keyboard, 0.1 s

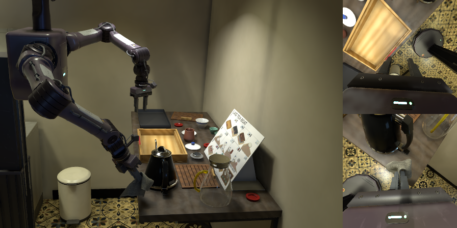R -100 673 1206, 45 85 27, 73 -18 -65, 4. L -133 524 1665, 0 100 0, -71 0 -70, 46. Base. Camera 1640, 2 31 95, 100 -6 0

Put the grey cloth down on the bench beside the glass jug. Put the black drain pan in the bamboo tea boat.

R> d22 f4 s5 k4 q4 j4
